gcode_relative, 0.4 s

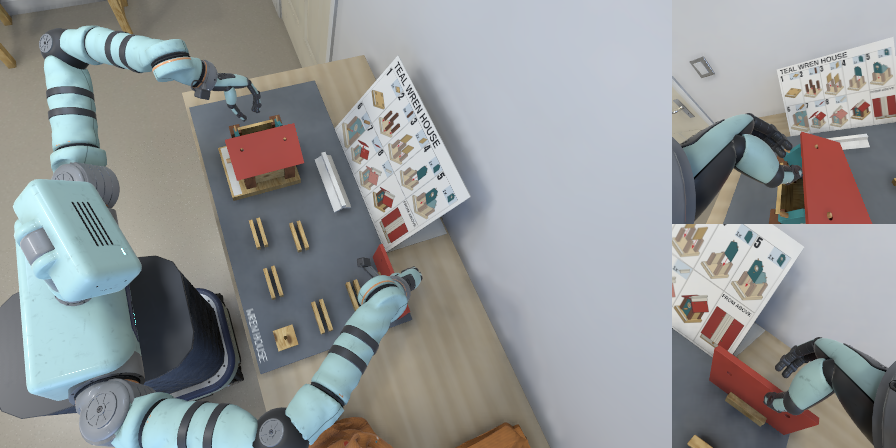R 709 -144 137, 0 25 -97, 100 1 0, 30, tips 12 18 104, 20 60 105, 6 61 105. L 490 306 262, 20 -41 -89, -90 -43 0, 22, tips 12 -22 105, 17 -57 105, 3 -57 105. Base. Camera 419 -295 1044, 20 33 -92, 94 -33 9

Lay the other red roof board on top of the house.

T1 G91 G1 X0.2 Y-2.0 Z-0.6 A0.0 B0.0 C0.0 S30.2
T2 G91 G1 X-0.4 Y0.0 Z0.2 A0.1 B0.1 C-0.2 S22.2
